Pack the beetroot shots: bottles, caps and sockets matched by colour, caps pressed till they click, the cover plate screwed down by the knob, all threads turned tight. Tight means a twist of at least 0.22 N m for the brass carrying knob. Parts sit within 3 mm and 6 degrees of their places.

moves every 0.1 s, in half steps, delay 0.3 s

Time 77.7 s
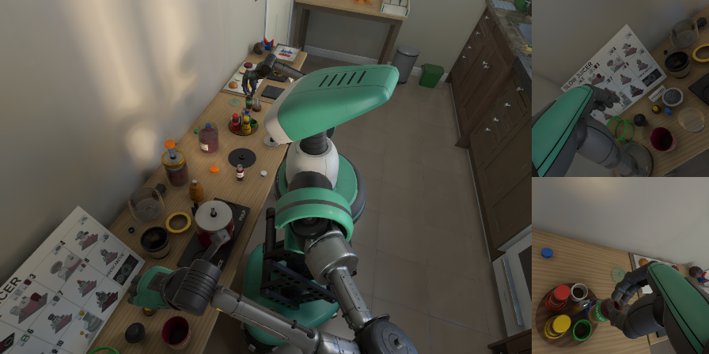C549 R494702561499600500437499578014t515533624i524562625m506562624r490542556l478542551e588670510 L459661306500600500592500460096t515512623i521394624m504394625r487393622l472396602e556641274

R505524498500502500500
hold
R500500500500500500500
hold
hold
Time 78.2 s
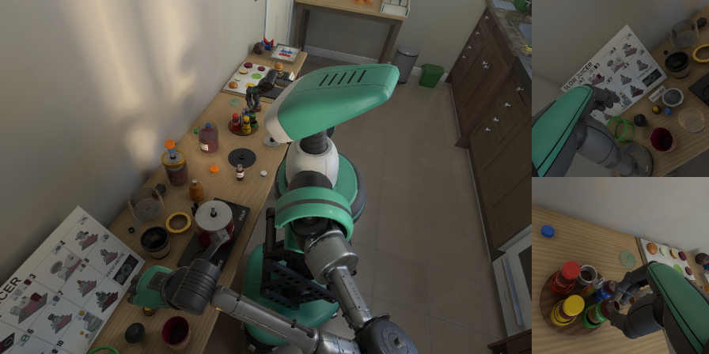C549 R498718559500600500441500580014t515533624i524562625m506562624r490543556l478542551e591672507 L459661306500600500592500460096t515512623i521394624m504394625r487393622l472396602e556640274

R501502503
R502508505
R502518505
R501524503
R502528501
R501526498
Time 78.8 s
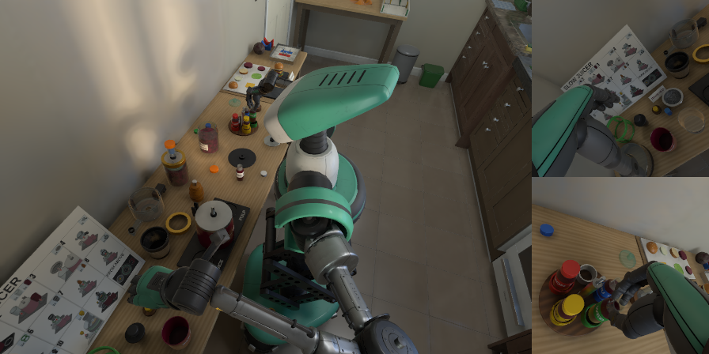C549 R498719559500600500440500580014t515533624i524562625m506562624r490543556l478542551e591672507 L459661306500600500592500460096t515512623i521394624m504394625r487393622l472396602e556640274

R500522500
R500516500
hold
hold
hold
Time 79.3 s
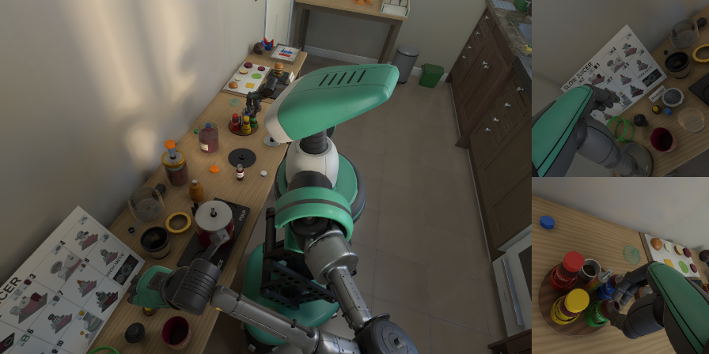C549 R498726560500600500441500580014t515533624i524562625m506562624r490543556l478542551e591672507 L459661306500600500592500460096t515512623i521394624m504394625r487393622l472396602e556640274

R500500500t501507498i500496499m500497499
Rt500501500i500499500m500499500
Rt500499500i500501500m500501500
Rt500499500i499502500m500502500
Rt500498500i500503500m500503500
Rt500498500i500503500m500503500
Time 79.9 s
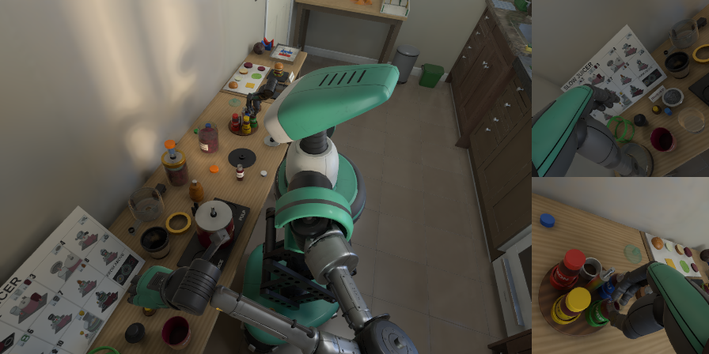C549 R498726560500600500441500580015t515532624i524563625m506562625r490543556l478542551e591672507 L459661306500600500592500460096t515512623i521394624m504394625r487393622l472396602e556640274

Rt500493500i500505500m500506500r500498504l500499503
Rr500499503
Ri500503500r500498507l501498506
Rr500499504l500499504
R500490500i500501500r500500504l500500503
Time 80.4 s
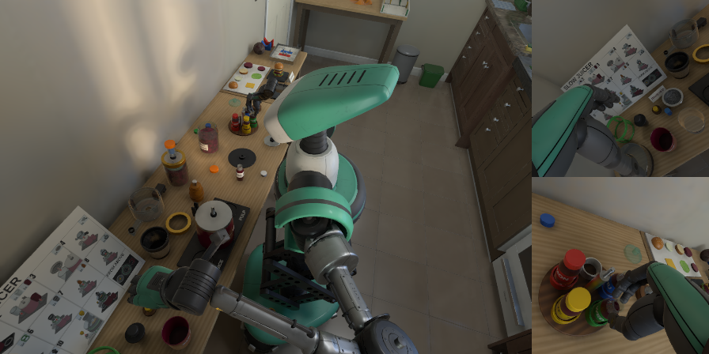C549 R498726560500600500441500580023t515529624i524567625m506566625r490543556l478542551e591672507 L459661306500600500592500460096t515512623i521394624m504394625r487393622l472396602e556640274

R500472500r500500502l500500502e501504498
R493454497500498500500t500497500i500503500m500503500r500500502
R481442494500496500500i500502500
R459438490500492500500r500500502l500500501
R434446486500486500500r500499501
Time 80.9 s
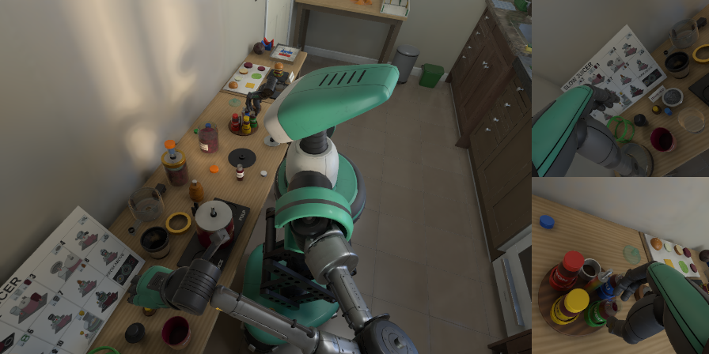C549 R498724560500600500441500580031t515524624i524570625m506570625r490541563l478540557e591672506 L459661306500600500592500460096t515512623i521394624m504394625r487393622l472396602e556640274

R415466480500482500500r500499501e445486544
R405494478500480500500r500499501l501499501e436488545
R401516477500480500500e431488543
R400526476500480500500e425482541
R404534476500480500500e425476536
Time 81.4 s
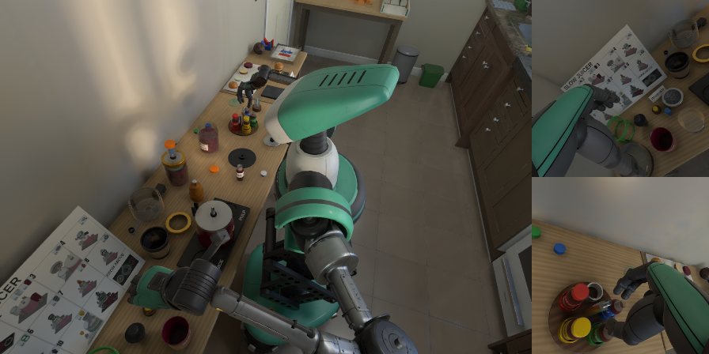C549 R485711557500600500433500575036t515521624i524572625m506573625r490540565l478540559e583669514 L459661306500600500592500460096t515512623i521394624m504394625r487393622l472396602e556641274

R406542476499480502500e422476531
R410550476499480502500
R410550478501480503500
R411552479502480501500
R411550481500482500500
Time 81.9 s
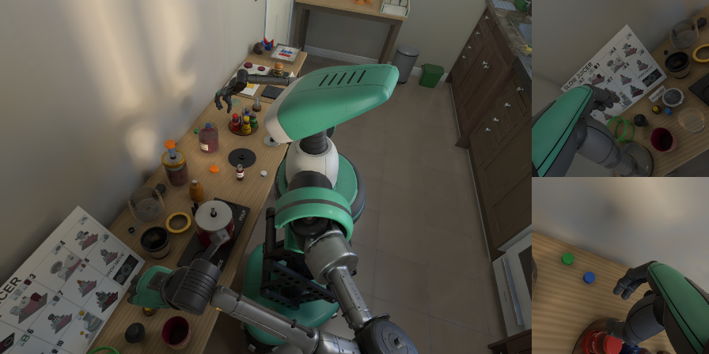C549 R458719550500600499420501560036t515521624i524572625m506573625r490540566l479539560e559662525 L459661306500600500592500460096t515512623i521394624m504394625r487393622l472396602e556641274

R417548481499482502500
R425544482499484502500
R441538485501488503500
R459532490501492503500e450504490
R478524495
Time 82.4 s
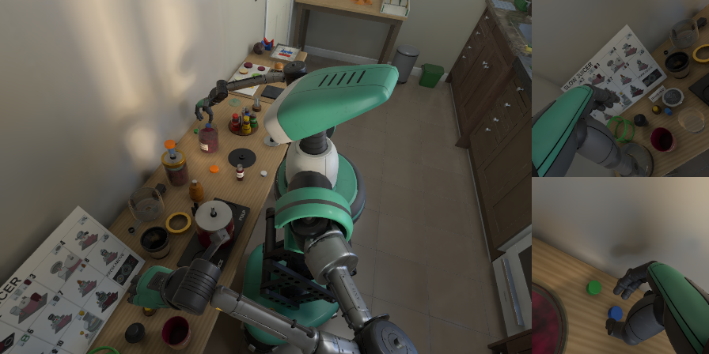C549 R436730545501600499411501546036t515521624i524572625m506573625r490540566l479539560e539655527 L459661306500600500592500460096t515512623i521394624m504394625r487393622l472396602e556641274

R492512499500498500500
hold
hold
R501512503
R498526504
